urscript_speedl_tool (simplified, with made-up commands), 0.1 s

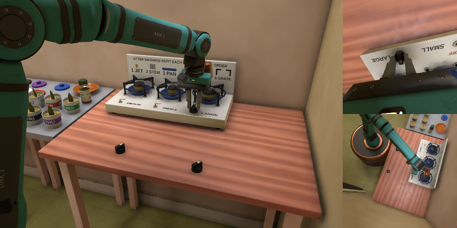R 72 443 873, 0 100 0, -95 0 32, 23. Camera 522, -1 48 88, 100 2 0

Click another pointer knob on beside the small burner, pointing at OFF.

speedl(in_tool([0.000, 0.001, -0.050, 0.00, 0.00, 0.00]), a=5)
rq_move(201)
